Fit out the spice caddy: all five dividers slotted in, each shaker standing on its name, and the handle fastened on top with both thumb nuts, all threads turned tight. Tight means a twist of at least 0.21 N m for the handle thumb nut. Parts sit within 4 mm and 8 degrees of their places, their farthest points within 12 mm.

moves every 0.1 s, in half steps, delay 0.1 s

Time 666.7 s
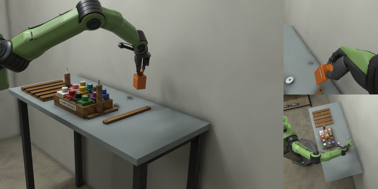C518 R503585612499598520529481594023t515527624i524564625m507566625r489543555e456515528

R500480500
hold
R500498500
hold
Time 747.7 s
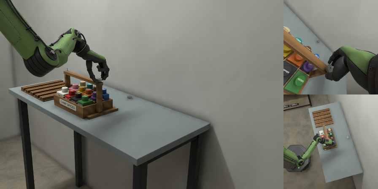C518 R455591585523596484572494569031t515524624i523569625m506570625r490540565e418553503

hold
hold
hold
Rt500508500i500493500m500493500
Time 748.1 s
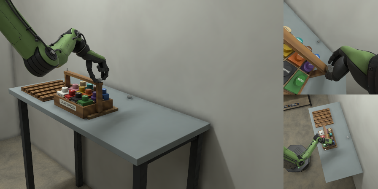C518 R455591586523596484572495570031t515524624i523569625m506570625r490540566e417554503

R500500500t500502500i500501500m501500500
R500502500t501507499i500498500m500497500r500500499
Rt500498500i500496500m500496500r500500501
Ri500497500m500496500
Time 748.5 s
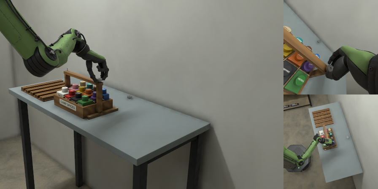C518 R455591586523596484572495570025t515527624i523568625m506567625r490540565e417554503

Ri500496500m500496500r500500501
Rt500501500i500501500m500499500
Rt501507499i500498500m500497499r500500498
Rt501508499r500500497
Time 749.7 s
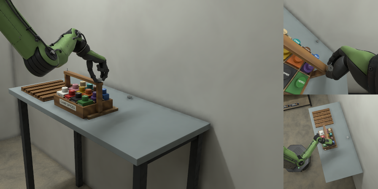C518 R455591586517597486579495561021t515527624i523563625m507563625r490540559e417553503

R506498494531584523500
R506500494528584519500r500501498
R504500493525586517500t502511497i499495498
R503500495518586517500t502513496
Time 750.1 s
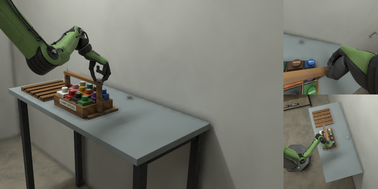C518 R456591585498600502600502506021t514527625i523563625m507562625r490542557e417553509

R502500497510586515500t502514496i499494498m499495498r500501499
R501498498505566512500t501507498i500497499m500498499
R500498500501530505500t501500500i500500501m500500501r500500501
R500498500499486497500t501498500i500502500m501502500r500499501
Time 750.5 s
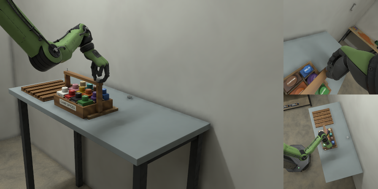C518 R456591585493599512589512457021t513527624i524563625m506563624r490543556e416553519

R500498500497446489500t501497500i500503500m500503500
R498498503492422486500t500497500i500504500m500504500
R497500505484416484500t500497500i500506500m500505500r500499502
R496500507478416482500t500499500m500504500r500499505
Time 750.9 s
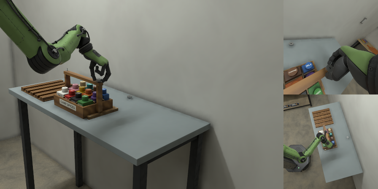C518 R456591585496600506600504493028t514524624i524567625m506566625r490542557e417553513

R493502508473414482500m500503500r500499505
R490502508471414478500t501507500i500495500m500496501r500499507
R492502507468416475500t501506500i500492500m500496500
R494500503475436479500t501506500i500495500m500495500
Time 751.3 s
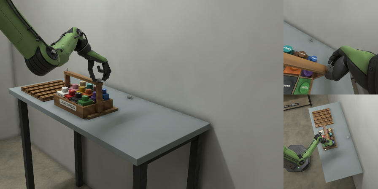C518 R456591586512599488586495551027t515525624i524568625m507568625r490540564e418553506

Rt500499500i500495500m500495500
R500502500506514506500t499505499i500499500m500498500
R505502499519552518500t500511497i499496498m499497498r500501498
R506500497528576523500t501517495i499495498m499495497r500500497
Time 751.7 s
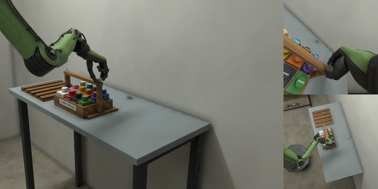C518 R455591586517597486579495561022t515526625i524563625m507564626r490540566e418553503

R506498494531584523500i499495498m499494497
R506498494530586520500t503516496i499494499m500493498r500500497
R506500494525586517500t503515496r500500497
R504500493518586517500t502510498i499496499m500496499
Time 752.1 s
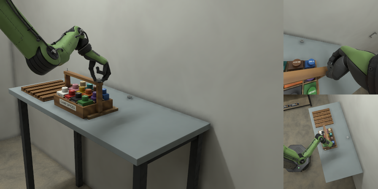C518 R456591585498600503600502506020t515528624i523563625m506563624r490540562e417554509

R503500495510586515500t502511497r500500497
R501500498505566512500t500506499i500498500m500498500r500500499
R500500500501530505500t500501500i500500501m500501500r500500501
R500498500499486497500t500499500i500502500m500502500
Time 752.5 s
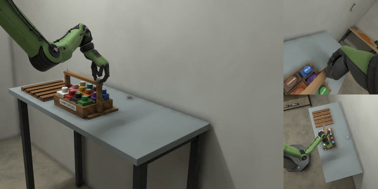C518 R456591585493599512589512457021t515527625i524563625m506563624r490540559e416553519

R500500500496446491500t500498500i500503500m500503500
R499500502492422486500t500497499i500504499m500504500
R495500504486414485500t500497499i500504500
R496498507478414482500
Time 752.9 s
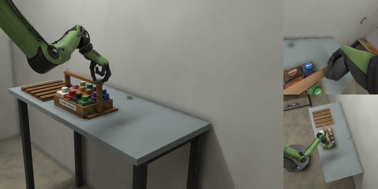C518 R456591585496600506600504493028t515524624i524566625m506567624r490540561e417553513

R493500508473414482500t500499500i500503500r500500501
R493502508471416478500t500509500i500496500m501497501r500500505
R492502507470416476500t500511500
R493500505477436480500t500507500m500496500
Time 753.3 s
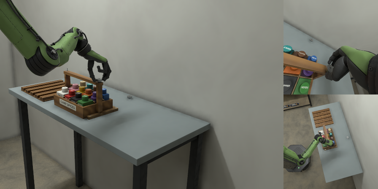C518 R456591585512599488586495551027t515525624i524567625m506567625r490540564e418553505

Rt499498500i500495500m500495500
R503502499504514505500t499504499i500499500m500498500
R507502500519552518500t499511497i499496498m500496498r500500498
R506500497528576523500t500514496r500500497
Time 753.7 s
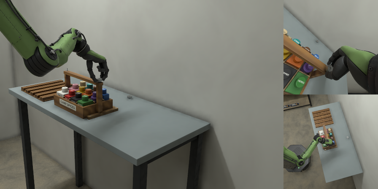C518 R455591586517597486579495561023t516526625i524563625m507564626r490540566e418553503

R506498494531584523500t502514496
R507498492528586519500t504514496i500496499m499496498r500500497
R506500494525586517500t503515496i499494499m499494498r500500497
R506500494518586517500
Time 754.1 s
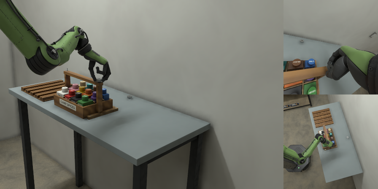C518 R456591585498600502600501506020t515528624i524563625m506564624r490540562e417554509

R503500495510586515500t502516496r500500497
R502500497505566512500t501508498i500498499m500498499r500500499
Rt500501500i500501500m500501500r500500501
R501498498499486497500t500499500i500502500m500502500r500500502
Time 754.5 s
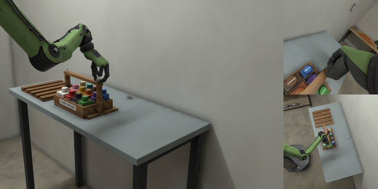C518 R456591585493599512589512457020t515527624i523562625m506563624r490540559e416553518

R500498500496446491500t500498499i500503500m500503500
R499498502492422486500t500498499i500504500m500504500
R495500504486414485500
R494500506478414482500
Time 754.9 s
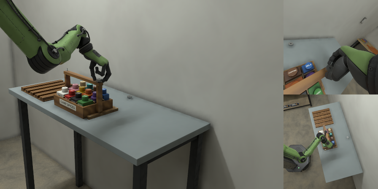C518 R456591585496600506600504493028t516524624i523566625m506567624r490540561e417553513

R493500508473414482500i500502500r500500501
R492500509471414478500i500502500m500501501r500500503
R492502507468416475500m500502501r500500504
R493502505475434479500t499499501i500502501
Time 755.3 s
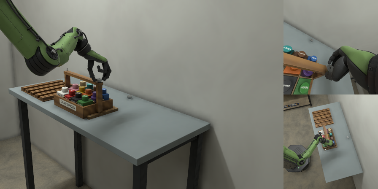C518 R456591585512599488586495551030t516524624i523568625m506568624r490540563e418553505

R495502501488466488500
Rr500500501
R499500502500500500500
hold
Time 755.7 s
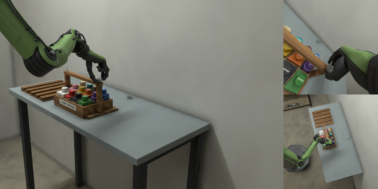C518 R455591585523596484572494570032t515523625i523570626m506570625r490540565e418553502

hold
R499500502t500506500i500494500m501493501
Rm501491501
Rt500506500i500494500m500495500
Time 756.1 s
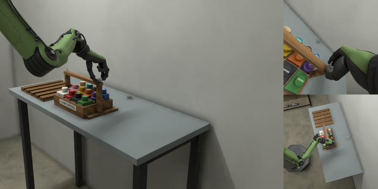C518 R455591586523596484572495570027t515525625i524568626m506567626r490540566e417553503

R499500502502502501500t500503499i500498499
R499500502502504501500t501508498i500497499m500497498r500500499
R502500501502510504500t502514496i499495498m500494497r500500497
R505500499514536513500t502517495i499493498m500492497
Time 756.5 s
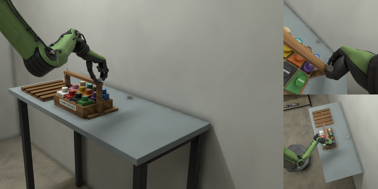C518 R455591586521596484573495568022t514527625i524564625m506564625r490540565e417554503

R506498497525566521500r500500497
R507498495531582523500i499493498r500500497
R507498495529584522500t502513497i499494499m500494498
R506498494527586518500t503515496i499493498m500493498r500500497
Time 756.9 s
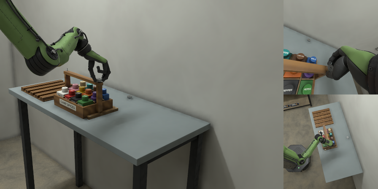C518 R456591585503600496596498529020t514528624i523563625m506563625r490540561e417554507

R503498495522586518500t503516496r500501497
R503500495514586515500t503514496i499494498m499495498
R502500497507578516500t502509498i499497499m500497499
R500498500502548508500t501503499i500499500m500499500r500499501
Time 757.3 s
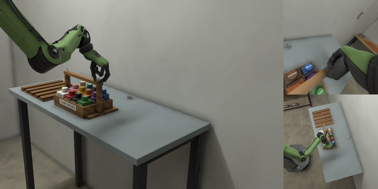C518 R456591585494599511595509470020t514527624i524562625m506562624r490541558e416554515

R500498500501510503500t500499500i500501500m501501500
R500498500499466495500t500498500i500502500m500502500
R499500502495434488500t500497500i500503500m500503500
R497500505488416484500t500497500i500505500m500505500
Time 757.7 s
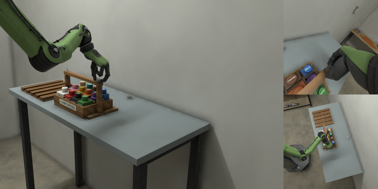C518 R456591585494599510595509471025t514525625i524564625m507564625r490540559e416553517

R494500506481414484500t501497500i500505500m500505500r500500503
R493500508475414483500t501499500r500500505
R493502508472416481500t501507500i500496500m500496501r500500506
R494502506469416477500i500496500m500496501
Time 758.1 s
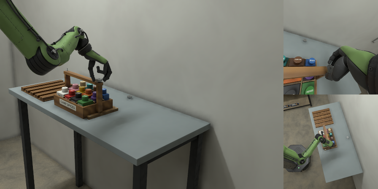C518 R456591586504600495595498531032t514522625i524569625m507570625r490540563e417553508

R493502505470422476500i500496500m500496500
R494502503484452484500t500501500i500495500m500494500r500500501
R499500502498490496500
R505500499512534512500t500504499i500500499m500499500
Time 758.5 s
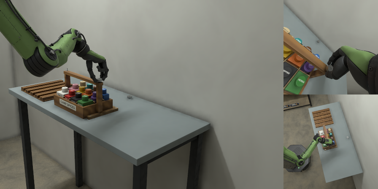C518 R455591586522596485573494568023t516526625i524563625m507564626r490540566e417554503

R506500497525566521500t500511497i499499499m499498498r500500499
R506500494530582524500t501518495i499497498m499496497r500500497
R506498494531586523500t502518495i499494499m499493497
R506498494528586519500r500500497
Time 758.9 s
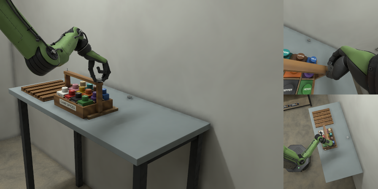C518 R455591586503600495596498529020t515528624i523563625m506564625r490540564e417554507

R506500494522586518500r500500497
R503500495513586517500
R502500497507580516500t502513497i499496499m500495499
R501500498502548508500t501504499i500499500m500499500r500500501
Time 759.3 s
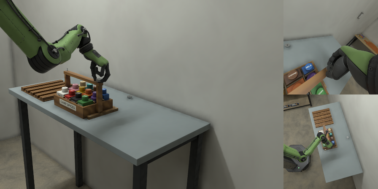C518 R456591585494599511595509469020t515528624i523562625m506563625r490540561e416553515

R498500499501508503500t500499500i500501500m500501500
R498500499499464495500t500498500i500503500m500503500
R499500502495434488500t500497500i500504500m500504500r500500501
R498500503488418484500t500496500i500505500m500505500
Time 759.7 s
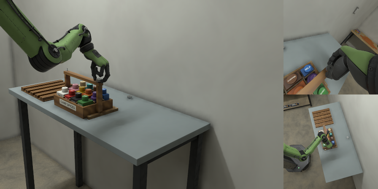C518 R456591585494599510595509471025t515525625i523564625m506565625r490540562e416553517

R496500507482414483500m500503500
R495500509475414483500i500502500
R492500509470416480500t500507499i500496500m501496500r500500504
R492500507469416477500i500496500
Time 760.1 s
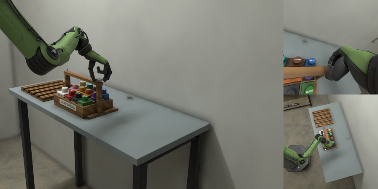C518 R456591585504600495595498530031t515522625i524568625m506569625r490540563e417553508

R491502504472422477500i500496500m500496500r500500503
R495502501484452484500t500499500i500496500m500496500
R500500500498490496500t499499500i500496500m500496500
R505500499512534512500t499502500i499500500m500499500
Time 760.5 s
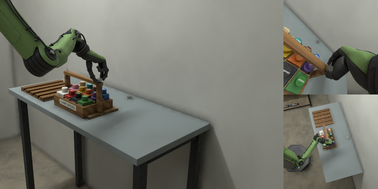C518 R455591586522596485573494568023t516526624i524563625m506564625r490540566e417554503

R506500497524566523500t500510498i499499499m500498499r500500498
R505500496530582524500t501514497i499498499m500498499r500500497
R506500494532586521500t502512497i500496499m500497498
R506498494527586518500t503512497i500495499m499494498r500500497
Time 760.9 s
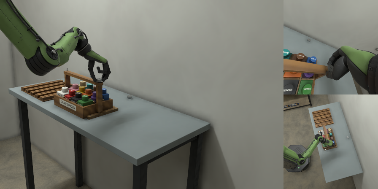C518 R455591586503600495596498529021t514528624i523563625m507564625r490540564e417554507

R506500494522586518500t503513497i500494499m499493498r500500497
R503500495513586517500t502511498i499495499m499495499
R502500497507578516500t501509498i499497499m500497499
R501500498502548508500t500503499i500499500m500499500r500500501
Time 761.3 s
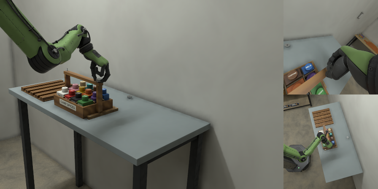C518 R456591585493599510595510469020t516527625i524562625m506563625r490540561e417553515

R498500499502508501500t500500499i500501500m500501500
R498498499499464495500t500498500i500503500m500503500
R499498502495434488500t500497500i500504500m500504500
R498500503488418484500t500497500i500504500m500504500
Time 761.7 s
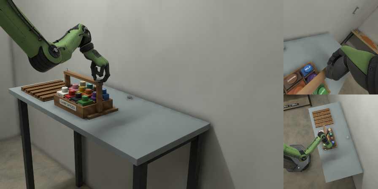C518 R456591585494599510595509471024t516525624i524564625m506565625r490540562e416553517

R496500507481414484500
R495500509475414483500i500503500r500500501
R493502508472414481500i500503500m500501500r500500502
R492502507469414477500t499500500m500501500r500500503
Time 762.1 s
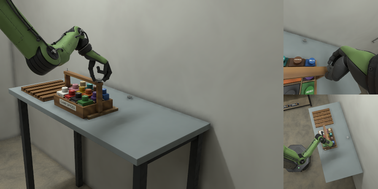C518 R456591586504600495595498530030t516523624i524568625m506568625r490540562e417553508

R491500504470422476500r500500503
R494500503482450483500i500501500m500501500
hold
R499502502498496499500
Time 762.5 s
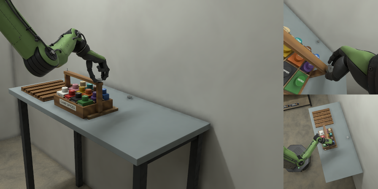C518 R455591586523596484572495569032t515523624i524570625m506570625r490540566e417554503

R499500502500500500500
hold
R498500499t500504500i500496500m500497500
Rt500505500i500495500m500491500
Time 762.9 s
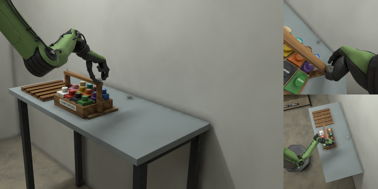C518 R455591586523596484571495570032t515523624i524570625m506570625r490540566e417554503

Rt500505500m500494501
Rt500499500i500495500m500496500
Rt500499500i500495500m500501500
Rt500502500i500500499m500499500
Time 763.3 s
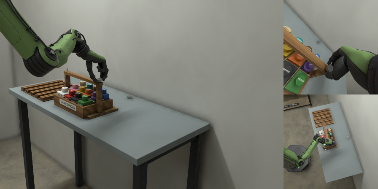C518 R455591586523596484572495570024t515525625i524564625m506564626r490540566e417554503

Rt501508499i500499499m500496499r500500499
Rt501511498i499498499m500495498r500500497
Rm500495498
R500500500500502500500t501511497i499496499m500494498r500500497
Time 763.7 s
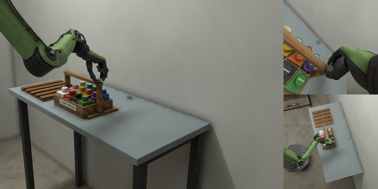C518 R455591586523596484572495570022t515527625i524563625m506563625r490540564e417554503

R500500500502504501500t501512497r500500497
R500500500502504501500i500495499
R502498501503508502500m500493498r500500497
R505498499514536513500r500501497
